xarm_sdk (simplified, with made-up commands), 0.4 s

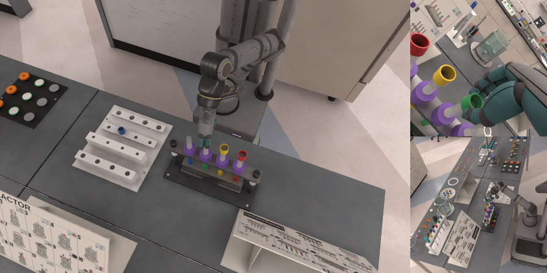R 446 69 266, 2 0 -100, 99 10 2, 19, tips 12 23 105, 20 54 105, 5 54 105. Base. Camera 830 205 990, -47 -17 -86, -38 93 2
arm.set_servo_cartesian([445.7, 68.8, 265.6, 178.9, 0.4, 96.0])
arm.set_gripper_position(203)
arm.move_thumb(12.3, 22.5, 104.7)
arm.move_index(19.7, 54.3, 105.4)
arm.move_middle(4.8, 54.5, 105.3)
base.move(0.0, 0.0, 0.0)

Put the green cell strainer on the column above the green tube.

arm.set_servo_cartesian([445.5, 68.6, 257.5, 179.0, 0.4, 96.0])
arm.set_gripper_position(43)
arm.move_thumb(12.4, 28.8, 103.5)
arm.move_index(19.5, 50.8, 104.6)
arm.move_middle(4.8, 50.9, 104.1)
base.move(0.0, 0.1, 0.0)
